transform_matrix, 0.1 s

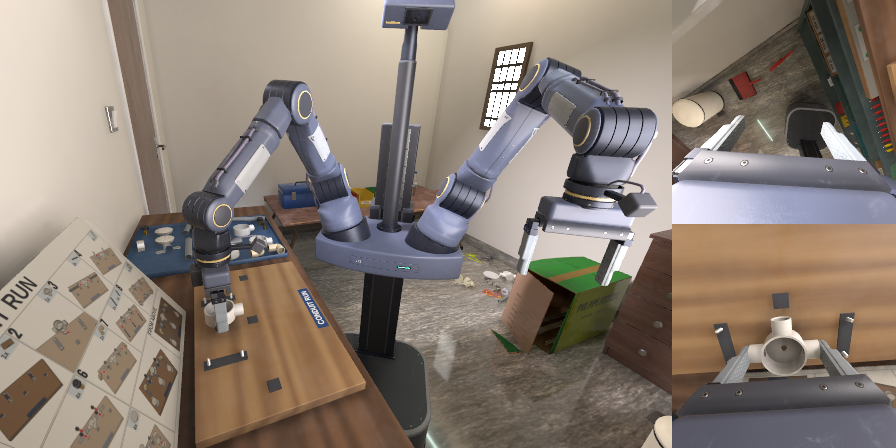R 532 -323 63, 0 0 -100, 81 59 0, 93. L 485 300 235, 0 0 -100, 0 -100 0, 110. Base. Camera 1002 16 478, -91 -19 -36, -22 98 4
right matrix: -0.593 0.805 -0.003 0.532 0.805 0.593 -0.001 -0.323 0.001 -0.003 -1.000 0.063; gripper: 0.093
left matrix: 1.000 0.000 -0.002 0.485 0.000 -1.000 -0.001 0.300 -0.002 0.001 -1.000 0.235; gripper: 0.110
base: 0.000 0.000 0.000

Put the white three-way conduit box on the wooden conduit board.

right matrix: -0.593 0.805 -0.004 0.532 0.805 0.593 -0.001 -0.323 0.001 -0.004 -1.000 0.057; gripper: 0.084
left matrix: 1.000 0.000 0.000 0.485 0.000 -1.000 -0.001 0.300 0.000 0.001 -1.000 0.235
